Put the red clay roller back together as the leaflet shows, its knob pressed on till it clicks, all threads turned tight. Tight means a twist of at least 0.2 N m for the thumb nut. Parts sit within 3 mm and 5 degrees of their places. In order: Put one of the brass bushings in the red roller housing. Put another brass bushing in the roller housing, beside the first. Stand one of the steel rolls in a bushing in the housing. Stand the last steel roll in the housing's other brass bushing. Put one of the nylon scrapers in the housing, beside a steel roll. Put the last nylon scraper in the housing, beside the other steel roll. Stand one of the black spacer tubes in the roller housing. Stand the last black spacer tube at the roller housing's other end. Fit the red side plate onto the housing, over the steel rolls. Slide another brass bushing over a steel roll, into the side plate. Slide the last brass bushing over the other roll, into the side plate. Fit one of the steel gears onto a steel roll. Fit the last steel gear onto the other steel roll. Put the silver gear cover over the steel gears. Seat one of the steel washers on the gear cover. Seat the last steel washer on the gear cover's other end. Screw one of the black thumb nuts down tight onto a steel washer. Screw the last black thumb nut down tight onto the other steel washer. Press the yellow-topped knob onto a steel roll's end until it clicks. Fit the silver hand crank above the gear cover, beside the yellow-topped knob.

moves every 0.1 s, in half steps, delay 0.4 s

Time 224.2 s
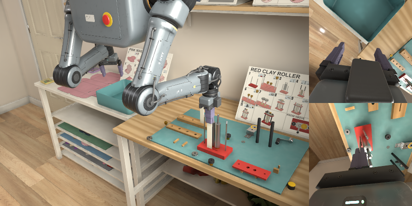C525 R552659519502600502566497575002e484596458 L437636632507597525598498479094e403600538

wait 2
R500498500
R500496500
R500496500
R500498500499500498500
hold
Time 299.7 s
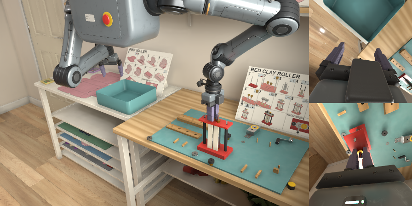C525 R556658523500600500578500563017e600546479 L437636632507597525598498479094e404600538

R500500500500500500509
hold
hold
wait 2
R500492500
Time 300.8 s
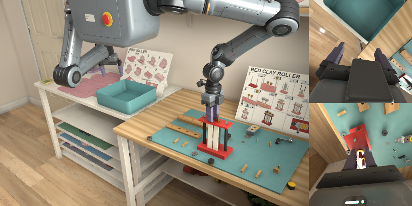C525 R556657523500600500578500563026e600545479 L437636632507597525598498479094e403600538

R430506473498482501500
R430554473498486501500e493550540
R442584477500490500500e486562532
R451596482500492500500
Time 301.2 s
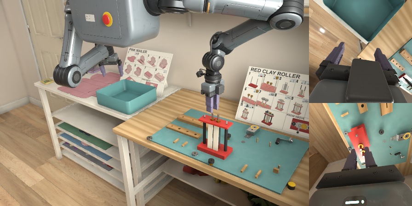C525 R555645523500600500577500564026e601540476 L437636632507597525598498479094e404600538

R464600487501492502500e474570500
R482604493501494502500e470566487
R496604495
R500598500502498499500
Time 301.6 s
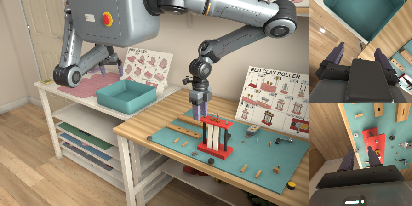C525 R540654517500600500569500572043e599549484 L437636632507597525598498479094e403600538

R501582502
R500556500
R503532501
hold
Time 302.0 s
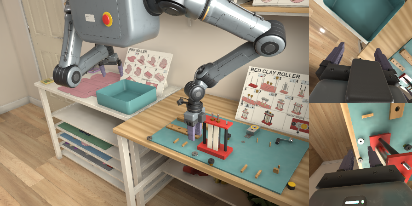C525 R535677515500600499566501575043e593564484 L437636632507597525598498479094e403600538

hold
hold
hold
R500500500
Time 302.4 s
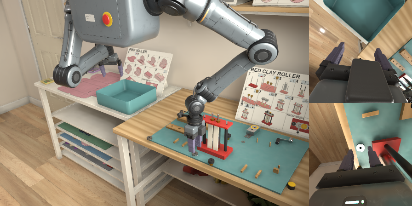C525 R535690516500600500566500576043e589570487 L437636632507597525598498479094e403600538

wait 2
R498514501
R498528501
R498532501
R500528500
R500518500
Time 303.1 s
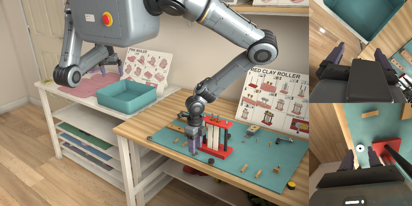C525 R536690516500600500566500575043e589570487 L437636632507597525598498479094e404600538

hold
hold
R500498500500500500460
R500500500500500500460
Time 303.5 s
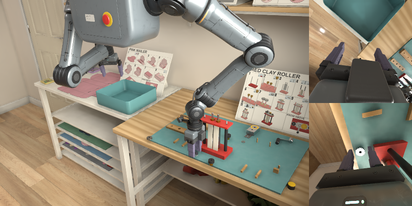C525 R535697516500600500566500575043e586574489 L437636632507597525598498479094e403600538

R500500500500500500460
R500500500500500500460
hold
hold
hold
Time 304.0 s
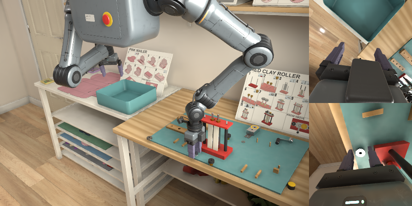C525 R535697516500600500566500575041e586574489 L437636632507597525598498479094e403600538

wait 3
R500486500
R500468500
R502446499
R500426500
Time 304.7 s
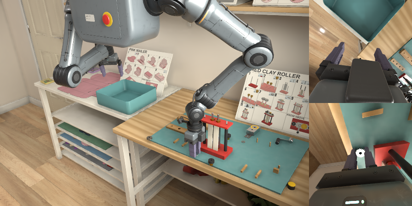C525 R535697516500600500566500575026e586574489 L437636632507597525598498479094e403600538

R500410500
R503404501
R505402502
R510400504
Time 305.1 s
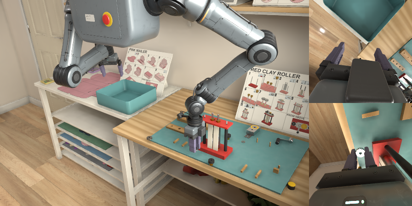C525 R535688516500600500566500575026e589571487 L437636632507597525598498479094e404600538

R520402507
R531406511e523442497
R544416516
R558428523
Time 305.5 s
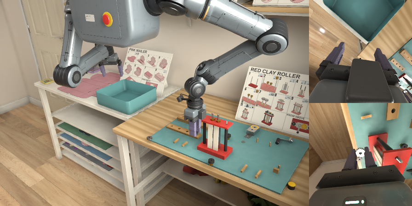C525 R536667516500600500566500575026e594561482 L437636632507597525598498479094e404600538

R567458526
R570490527
R547514519
R521522508
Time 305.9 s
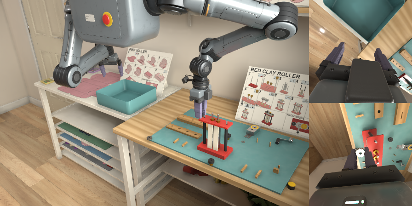C525 R544647519500600500566500575026e599548479 L437636632507597525598498479094e404600538

R505516502
hold
hold
hold
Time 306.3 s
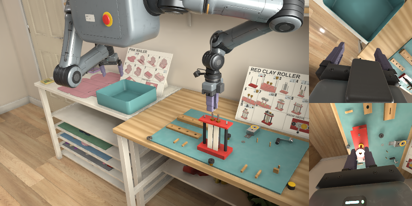C525 R556646523500600500566500575026e600542474 L437636632507597525598498479094e404600538

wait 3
R500502500
R500504500499500503500
R500506500
R500508500
R497510499
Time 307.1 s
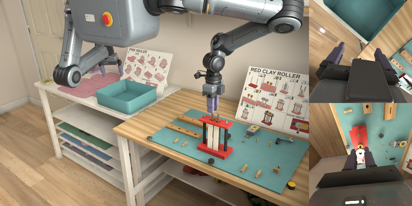C525 R556647524500600500566500575026e600543474 L437636632507597525598498479094e403600538

R499510498
R500510500
R500510500
R500510500
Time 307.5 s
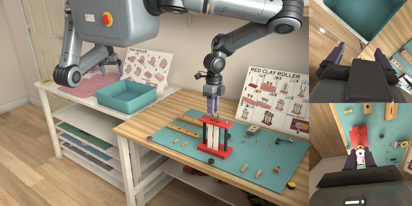C525 R556649524499600499566501575026e600543475 L437636632507597525598498479094e403600538

R500510500
R500510500
R500510500
R500510500
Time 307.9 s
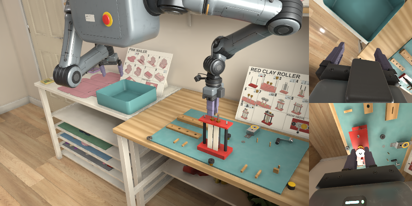C525 R556651524499600499566501575026e600544475 L437636632507597525598498479094e403600538

R500510500
R501510502
R501510502
R500508500
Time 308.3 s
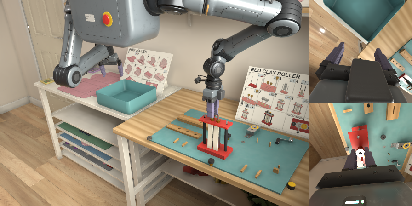C525 R556653523499600499566501575026e599545475 L437636632507597525598498479094e403600538

hold
hold
hold
R500500500500500500510
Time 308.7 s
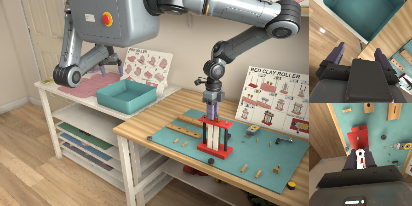C525 R556655524499600499566501575026e599547476 L437636632507597525598498479094e403600538

R500500500500500500508
hold
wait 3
R500492500
R500478500
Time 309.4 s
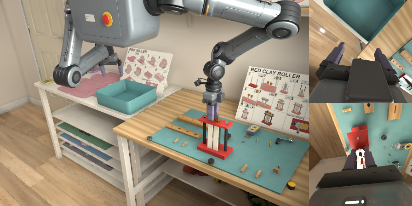C525 R556656524499600500566501575027e599547476 L437636632507597525598498479094e403600538

R500456500
R500434500e508464492
R485440506500500500509
R458472518
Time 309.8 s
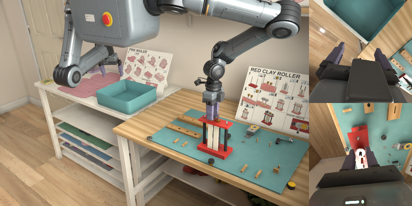C525 R556655523499600499566501575034e599547476 L437636632507597525598498479094e403600538

R432510529
R420538536
R418554537
R417558535
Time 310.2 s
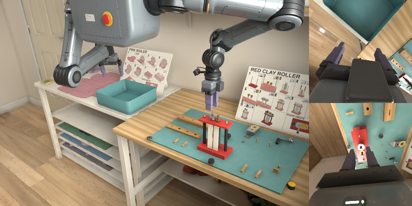C525 R554643524499600500566501575034e600541475 L437636632507597525598498479094e404599538

R417558535e454564596
R417558535
R418556537
R417556535
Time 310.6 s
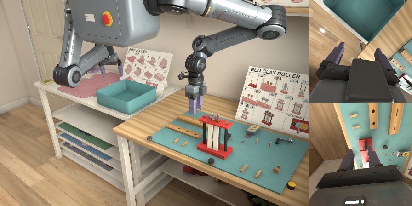C525 R537652532499600500566501575043e598552495 L437636632507597525598499479094e403599538

R417558535
R417558535
R418556537
R418556537502500499500
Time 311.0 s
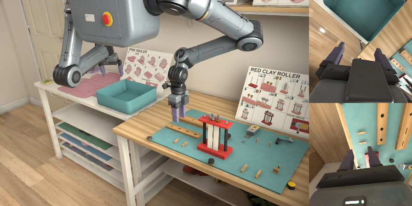C525 R518665540499600499566501575043e586566514 L437636632507597525598499479094e403600538

R421554534
R425552532
R441546525
R465536515500500500500
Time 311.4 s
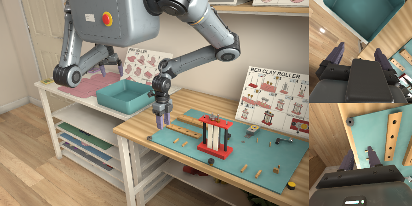C525 R500677548499600500566501575043e569578526 L437636632507597525598499479094e403600538

R485522506
hold
hold
R502500499
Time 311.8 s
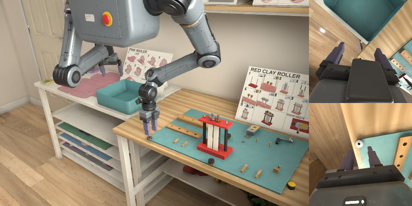C525 R485688554500600500566500575043e552586533 L437636632507597525598499479094e403600538

hold
hold
hold
hold
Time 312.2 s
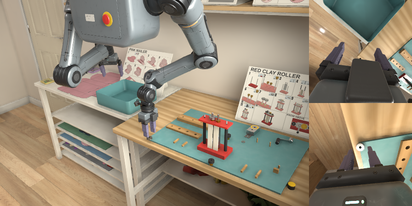C525 R484690555500600500566500575043e549587533 L437636632507597525598498479094e404600538

hold
R498514501
R498528501
R497532499
R500528500
R501516502
hold
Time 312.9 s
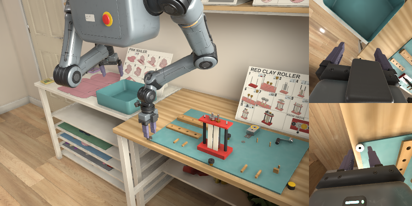C525 R484692555500600500566500575043e549587533 L437636632507597525598498479094e404600538

hold
R499500498500500500460
R500500500500500500460
R500500500500500500460
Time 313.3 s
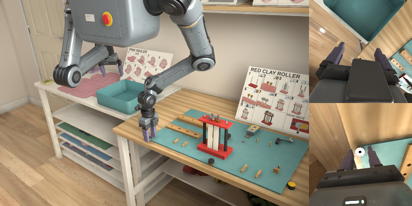C525 R484697555499600500566501575043e546589533 L437636632507597525598498479094e404600538

R500500500500500500462
hold
hold
hold
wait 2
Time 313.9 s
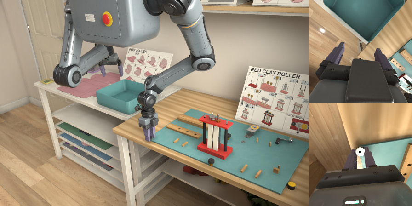C525 R484697555500600500566501575025e546589533 L437636632507597525598498479094e404600538

hold
R502484499
R507466497500502500500
R532452488500504500500
R560446479500504500500
R579442471499506498500
R584440468499506498500
R586440468500506500500
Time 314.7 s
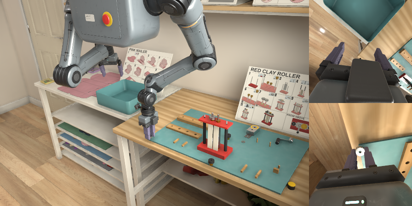C525 R485694555499600500566500575025e549588533 L437636632507597525598498479094e404600538

R588440467500506500500
R589440464498506501500
R587440465498506501500
R586440468500506500500
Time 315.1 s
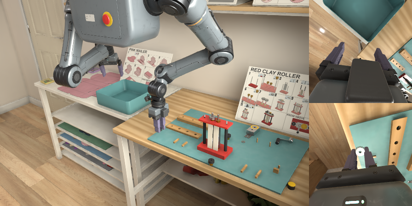C525 R500681549500600500569500572025e566581527 L437636632507597525598498479094e404600538

R586440468499506498500
R586440468499506498500
R586440468500506500500
R585440466
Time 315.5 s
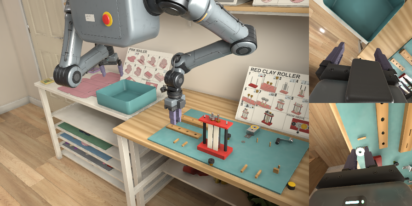C525 R519667542499600500572500569025e584569515 L437636632507597525598498479094e404600538

R583444465498504501500
R573460462498504501500
R563476458500504500500
R553490451
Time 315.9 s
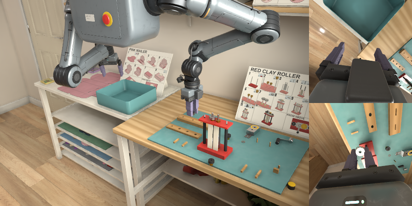C525 R538654534500600501575500566025e596554498 L437636632507597525598498479094e404600538

R547498452500502500500
R533512464
R518522481
R506516493
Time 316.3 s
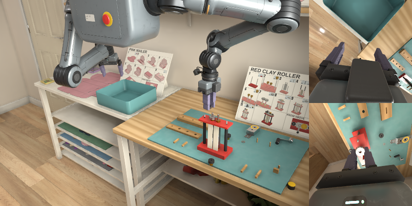C525 R554645526499600500577500564025e600543477 L437636632507597525598498479094e404600538

R501504497499502498500
hold
R501500502500500500500
hold
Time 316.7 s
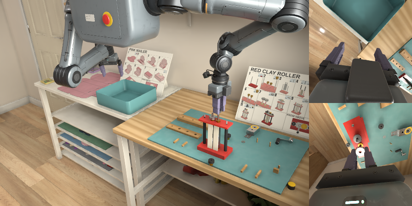C525 R562647518499600500578501563025e598540464 L437636632507597525598498479094e404600538

hold
hold
hold
hold
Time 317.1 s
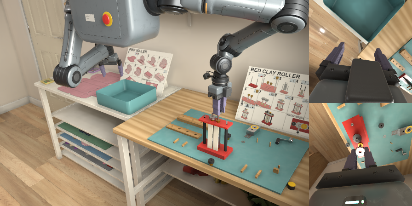C525 R562647518500600500578500562025e598540465 L437636632507597525598498479094e404600538

R499500498
R499502498503500501500
R499506498
R500510500
R499510503
R500510500
R500510500
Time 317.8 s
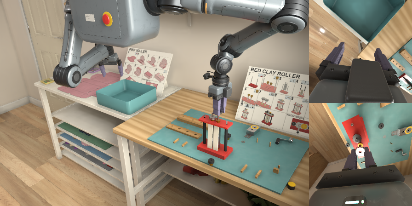C525 R562648518499600501578500562025e598540464 L437636632507597525598498479094e404600538

R500510500
R500510500
R500510500
R500510500e502500506
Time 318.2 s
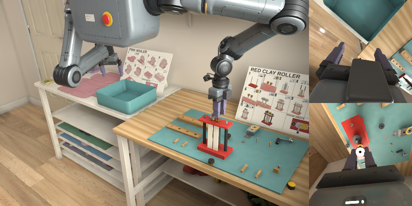C525 R562650518499600501578500562025e598541464 L437636632507597525598498479094e404600538

R500510500e502500506
R500510500e502502504
R499512498
R500510500
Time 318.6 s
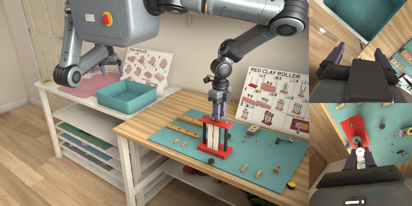C525 R562652518499600501578500562025e598542465 L437636632507597525598498479094e404600538

R500510500
R500508500
hold
hold
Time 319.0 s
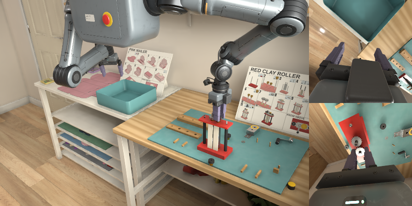C525 R562655518499600501578500562025e598543466 L437636632507597525598498479094e403600538

R500500500500500500510
R500500500500500500509
hold
hold
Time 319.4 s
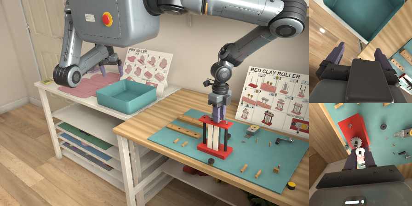C525 R562656518499600501578500562025e598544466 L437636632507597525598498479094e403600538

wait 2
R500498500
R500488500
R500472500
R500450500
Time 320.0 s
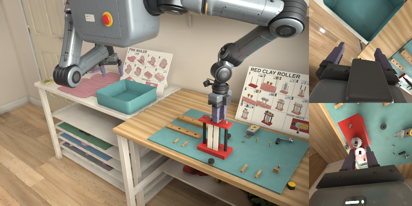C525 R562656518499600501578500563034e598544466 L437636632507597525598498479094e403600538

R503434501500504500500
R515438509500520500500
R528458519498536501522
R550492535498546501500
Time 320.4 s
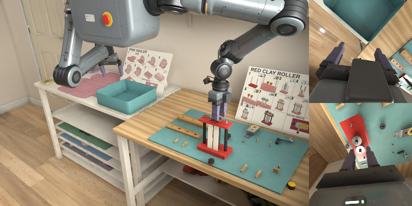C525 R562652518499600501578500563034e598542465 L437636632507597525598498479094e404600538

R566522548500552500500
R569536549500552500500e508508540
R567538545499552498500
R567542545499552498500
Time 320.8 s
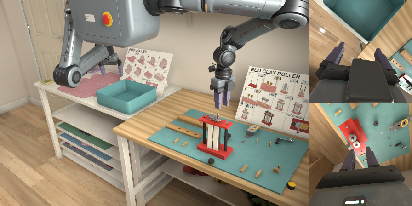C525 R566641521499600501588500547034e598537462 L437636632507597525598498479094e404600538

R565548544500550500500
R565554546500548500500
R565560544500544500500
R563566545502542499500
